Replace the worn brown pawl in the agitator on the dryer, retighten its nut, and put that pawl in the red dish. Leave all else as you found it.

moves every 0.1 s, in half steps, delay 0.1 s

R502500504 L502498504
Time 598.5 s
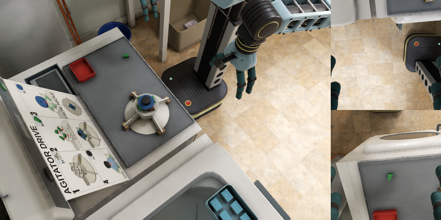C564 R486659436500600500552500415111t519434631i519566631m481566631r481434631e465633503 L557645349500600500448500585112t519566631i519434631m481434631r481566631e626605380

B501503500
B504510500
R501498502 B508521500
B511531500
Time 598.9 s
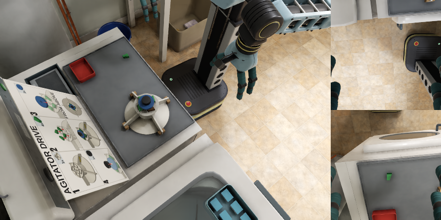C564 R487659434500600500552500415111t519434631i519566631m481566631r481434631e465633501 L557645348500600500448500585112t519566631i519434631m481434631r481566631e626605379

B514541500
B517548500
B520554500
B521557500
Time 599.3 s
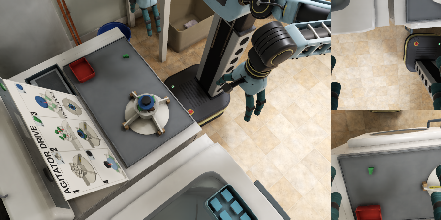C564 R491659415500600500552500415111t519434631i519566631m481566631r481434631e469633485 L561645328500600500448500585112t519566631i519434631m481434631r481566631e629605362

B521558500
B521558500
B520555500
B518550500
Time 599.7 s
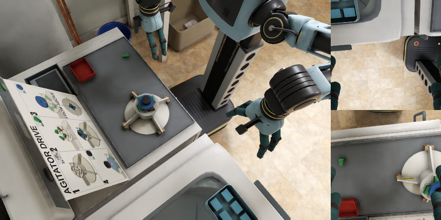C564 R496659387500600501552501415111t519434631i519566631m481566631r481434631e475633454 L567645300500600500448500585112t519566631i519434631m481434631r481566631e635605332

B516544500
B513536500
B509526500
B505515500
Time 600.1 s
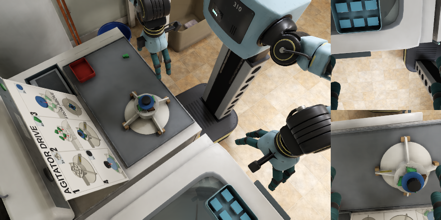C564 R499659371500600501552501415111t519434631i519566631m481566631r481434631e477633441 L570645285500600500448500585112t519566631i519434631m481434631r481566631e638605318

hold
hold
hold
hold
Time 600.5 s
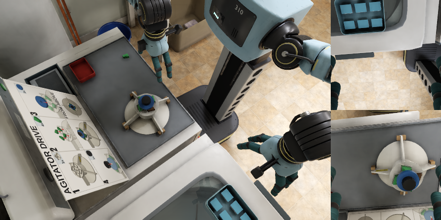C564 R500659370500600500552500415111t519434631i519566631m481566631r481434631e478633438 L571645284500600500448500585112t519566631i519434631m481434631r481566631e639605314

hold
hold
hold
hold
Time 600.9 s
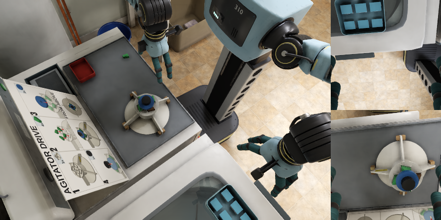C564 R500659369500600501552501415111t519434631i519566631m481566631r481434631e479633437 L571645283500600500448500585112t519566631i519434631m481434631r481566631e639605314

R497504495500516500500t500503500i500497500m500497500r500503500e503488496
R494510480500532500500t500512500i500488500m500488500r500512500e504474491
R490516464500556500500t500512500e509458486
R487522453498572501500t500511500i500489500m500489500r500511500e513448482
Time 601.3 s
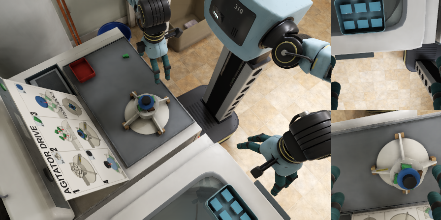C564 R499660367500600501543501410100t519442632i519559632m481559632r481441632e479632436 L571645283500600500448500585112t519566631i519434631m481434631r481566631e639605314

R484526448498584501500t500511499i500490499m500490499r500510499e517464473
R480524445496588502500t500511500i500489500m500489500r500511500e522478464
R480524445496590502500t500511500i500489500m500489500r500511500e524494460
R482528444496588502500t500512500i500488500m500488500r500512500e527504457
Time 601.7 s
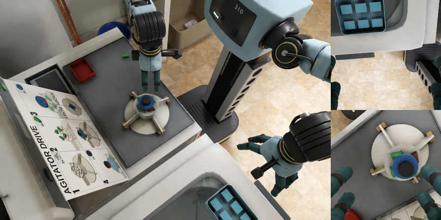C564 R497665358500600501498501400074t519456631i519546631m481546631r481454631e481625432 L571645283500600500448500585112t519566631i519434631m481434631r481566631e639605314

R482536444497588499500t500512500i500489500m500489500r500511500e529510456
R484544448497582499500t500512500i500489500m500489500r500511500
R488552464498560501500t500510500i500488500m500488500r500512500
R494552480496534502500t500505500i500489500m500489500r500511500
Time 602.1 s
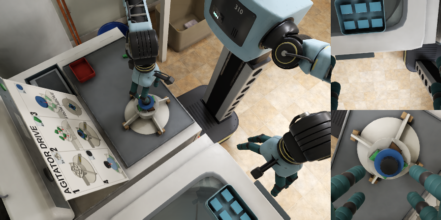C564 R493672348501600501448501414043t519472631i519531631m481531631r481469631e487627424 L571645283500600500448500585112t519566631i519434631m481434631r481566631e639605314

R499538494t500503500i500494500m500494500r500506500
R501520502t500503499i500497499m500497499r500503499
Rt500508498i500491497m500491497r500509497
Rt500501500i500499500m500499500r500501500
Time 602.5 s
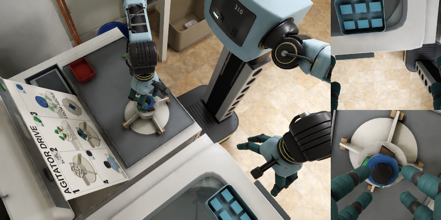C564 R493677347500600500443500418032t519476631i519525631m481525631r481475631e487629423 L571645283500600500448500585112t519566631i519434631m481434631r481566631e639605314

Rt500498501
hold
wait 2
R501498506
hold
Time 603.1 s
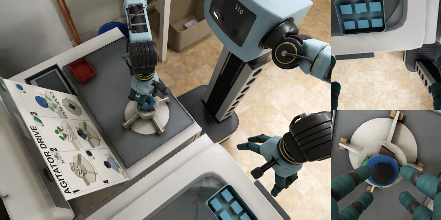C564 R493677347500600500444500417032t519476631i519524631m481524631r481476631e487629424 L571645283500600500448500585112t519566631i519434631m481434631r481566631e639605314

hold
hold
R503522510t500501500i500499500m500499500r500501500
R504546516t500505498i500493498m500493498r500507498
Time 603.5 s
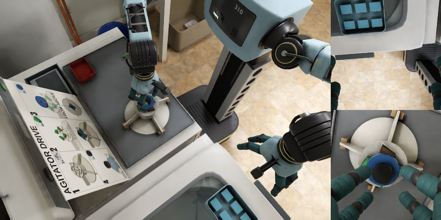C564 R493677347500600499444499417031t519476631i519524631m481524631r481476631e486630424 L571645283500600500448500585112t519566631i519434631m481434631r481566631e639605314

R504558516t500501500i500499500m500499500r500501500
R502552512t500504499i500493498m500493498r500507498
R501532506t500503501i500497501m500497501r500503501
R502516504t500504501i500497501m500497501r500503501
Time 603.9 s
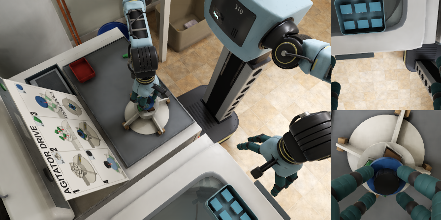C564 R493685349500600500444500417023t519480630i519519630m481519630r481481630e485633426 L571645283500600500448500585112t519566631i519434631m481434631r481566631e639605314

Rt500504501i500497501m500497501r500503501
R502502504t500505500i500495500m500495500r500504500
Rt500506500i500495500m500495500r500505500
Rt500506500i500495500m500500499r500505500
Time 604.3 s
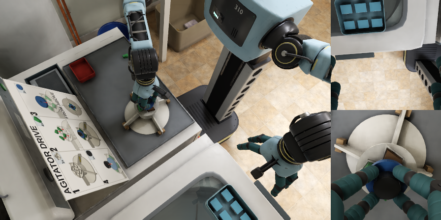C564 R493687349500600500444499417011t519486631i519514631m481516631r481485631e485635426 L571645283500600500448500585112t519566631i519434631m481434631r481566631e639605314

Rt500506500i500495500m500501500r500505500
Rt500506500i500494500r500501500
R501498502500476500500t500502500i500494500
R499500503500432500500t500500499i500493499r500499499
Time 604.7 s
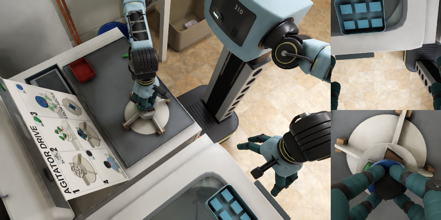C564 R494687349500600500445500416003t519492632i519511632m481517632r481487632e485635426 L571645283500600500448500585112t519566631i519434631m481434631r481566631e639605314

R499500503500390500500t500504499i500495498m500496499r500505499e502492495
R500498504500364500500t500509497i500489495m500488496r500514495
R500498504501356502500t500513494i500482490m500482492r500520491
R502498504500354500500t500513493i500480489m500481491r500521490
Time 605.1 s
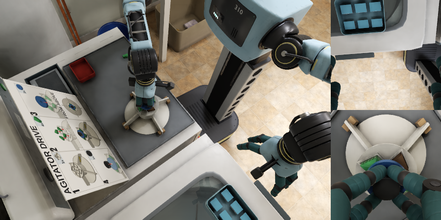C564 R493687349500600500499500400000t519494631i519509632m481514631r481488631e485634426 L571645283500600500448500585112t519566631i519434631m481434631r481566631e639605314

R501496502500354500500m500481491r500521490
R501496502500354500500m500482492e503496496
R504496503498354501500r500520490
R504496503498352501500
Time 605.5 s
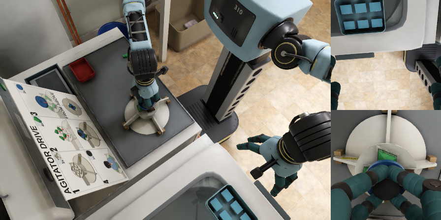C564 R493687349500600500573500432000t520496630i519508631m481512630r481489631e485634426 L571645283500600500448500585112t519566631i519434631m481434631r481566631e639605314

R504496503498352501500
R504496503499352503500e501494497
R504496503499354503500
R504496503501354502500
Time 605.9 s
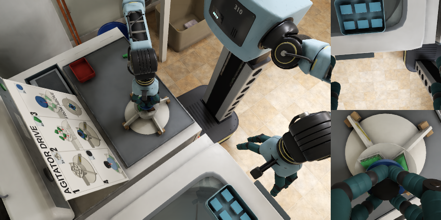C564 R493687349500600500600500509000t520497629i519508631m481511630r481489631e485634426 L570645283500600500448500585112t519566631i519434631m481434631r481566631e639605314

R504496503500354500500
R504496503500354500500
R504496503500354500500e501496497
R504496503498352501500
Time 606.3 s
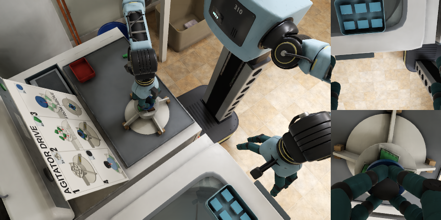C564 R493687349500600500552500585000t520497629i519508631m481511630r481489631e485634426 L570645283500600500448500585112t519566631i519434631m481434631r481566631e639605314

R504496503498380501500t499508496i500484492m500487494r500517492
Rt499497499i500496496m500496497r500507496
R505496504500494500500t499486502i500509500m500507501r500494500
R505496504500562500500t499482502i500514501m500510501r500490500
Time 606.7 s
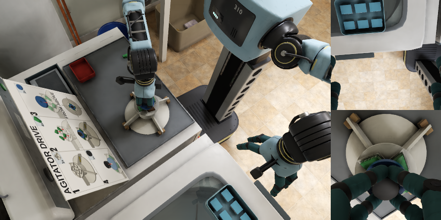C564 R493687349500600499504501600000t520495629i519508630m481512630r481488631e485634426 L570645283500600500448500585112t519566631i519434631m481434631r481566631e639605314

R505496504500610500500t499482502i500516501m500510501r500489500e501496497
R502498504500636500500
R499498503500644500500t499497500i500504500m500503500r500497500
R499500503499646498500t500501500i500499500
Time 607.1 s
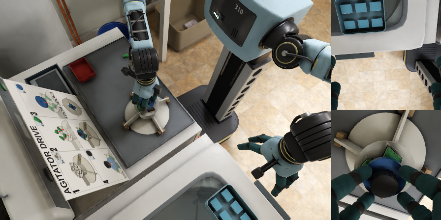C564 R494687349500600500566501575031t519476631i519524631m481523631r481477631e485633426 L571645283500600500448500585112t519566631i519434631m481434631r481566631e639605314

R499500503499646498500t500502500r500501500e501498497
R502500504499646498500i500499500
R502498504500646500500
R502498504502646499500
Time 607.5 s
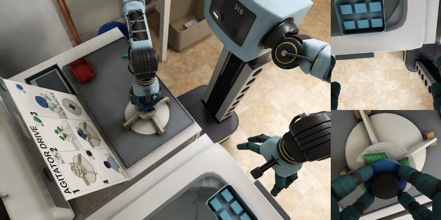C564 R493687349500600499599500512028t519478631i519522631m481523631r481478631e485633426 L571645283500600500448500585112t519566631i519434631m481434631r481566631e639605314

R502498504499648498500e501500497
R499498503499648498500
R499498503499646498500
R500498504499646498500
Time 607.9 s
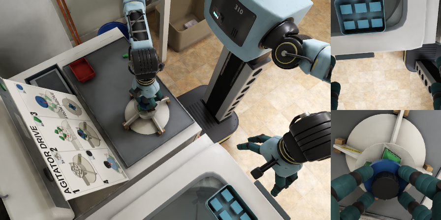C564 R493687349500600500568500427028t519478631i519522631m481523631r481478631e485634426 L571645283500600500448500585112t519566631i519434631m481434631r481566631e639605314

R502500504500646500500e503502496
R502500504500646500500
R502500504500646500500
R502498504499646498500e501500497
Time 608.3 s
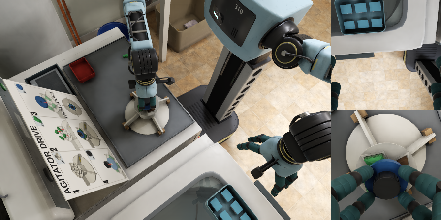C564 R494687349500600500492500400028t519478631i519522631m481523631r481478631e485634426 L571645283500600500448500585112t519566631i519434631m481434631r481566631e639605314

R500498504499646498500
R499498503499646498500
R499500503500646500500e502500499
R501500502500646500500
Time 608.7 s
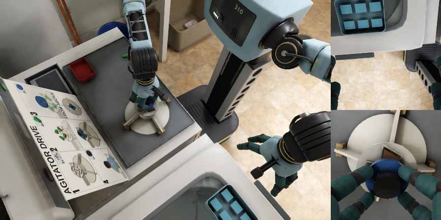C564 R493687349500600500421500439028t519478631i519522631m481523631r481478631e485635426 L571645283500600500448500585112t519566631i519434631m481434631r481566631e639605314

R502500504500646500500
R502498504500646500500
R500498504500646500500t500505500i500495500m500496500r500505500e500498500
R500498504500646500500
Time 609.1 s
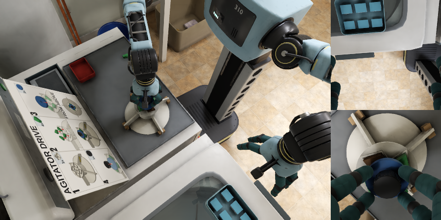C564 R494687349500600500402500517026t519479631i519521631m481522631r481479631e485635426 L571645283500600500448500585112t519566631i519434631m481434631r481566631e639606314

R500498504500646500500t500505500i500495500m500496500
R502498504500646500500t500505500i500495500m500496500r500505500
R502498504500622500500t500505500i500495500m500496500
R501500502500578500500t500505500i500495500m500496500r500504500
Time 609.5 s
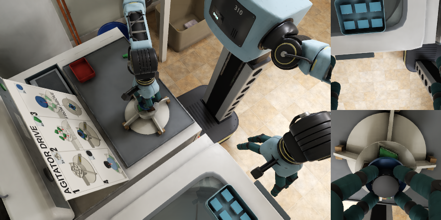C564 R493686349500600500444500583014t519485631i519515631m481517631r481485631e485635426 L571645283500600500448500585112t519566631i519434631m481434631r481566631e639606314

Rt500500499i500501500m500496500r500505500
Ri500501500m500496500
R503498505m500496500r500505500
Rt500499500m500496500r500505500
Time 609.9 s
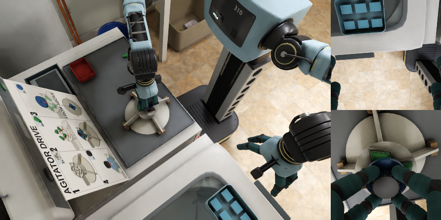C564 R493687349500600500458500591013t519485631i519515631m481513631r481488631e485636426 L571645283500600500448500585112t519566631i519434631m481434631r481566631e639606314

Rm500496500r500505500
R502498504498492501500m500496500r500506499
R502498504498454501500i500498500m500499500r500503499e500492500
R502498504498410501500t500505499i500491497m500493497r500509496
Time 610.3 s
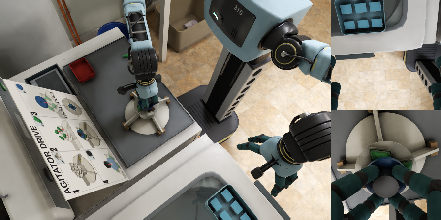C564 R494687349500600500453500588014t519485631i519515631m481510631r481491632e485635426 L571645283500600500448500585112t519566631i519434631m481434631r481566631e639606314

R500498504500374500500t500510496i500483493m500486493r500516492
R499498503500358500500t500512495i500479490m500482491r500519489
R501498502500354500500i500481491r500518490e503494496
R501496502498352501500i500481491r500518490
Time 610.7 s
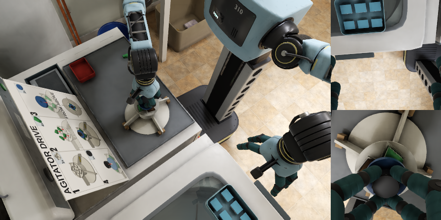C564 R493687349500600500406500533008t519488629i519512630m481507630r481494630e485635426 L571645283500600500448500585112t519566631i519434631m481434631r481566631e639605314

R501496502498352501500
R503496501498352501500
R503496501501352502500r500518491
R504496503501354502500e503496496
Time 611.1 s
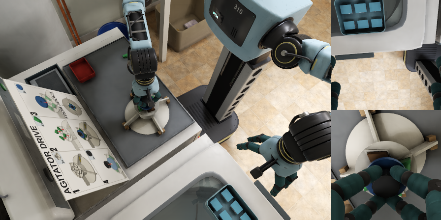C564 R493687349500600500408500461007t519489629i519512630m481507630r481494630e485635426 L570645283500600500448500585112t519566631i519434631m481434631r481566631e639605314

R504496503500352500500
R504496503500352500500
R505496502500352500500e502496499
R506496503500352500500
